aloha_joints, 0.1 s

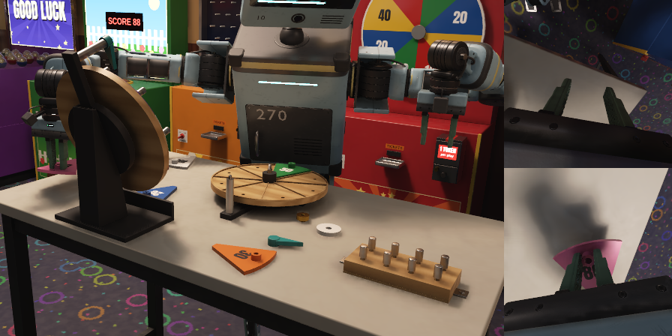R joints 137 74 -113 84 -85 85 10, 497 -549 906, 1 -2 -100, -1 -100 2, 19. L joints 112 84 -63 126 102 -107 31, 362 399 1005, 0 0 -100, 22 97 0, 52. Torso joints 380. Base. Camera 1702 178 1304, -94 -17 -29, -19 98 3
[1.962, 1.465, -1.097, 2.202, 1.782, -1.871, 0.543, 0.47, 2.388, 1.284, -1.965, 1.462, -1.492, 1.480, 0.172, 0.17, 0.380, 0.000, 0.000, 0.000]

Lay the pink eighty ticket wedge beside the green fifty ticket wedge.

[1.962, 1.464, -1.097, 2.202, 1.782, -1.872, 0.543, 0.47, 2.441, 1.411, -1.926, 1.742, -1.526, 1.566, 0.168, 0.00, 0.380, 0.000, 0.000, 0.000]
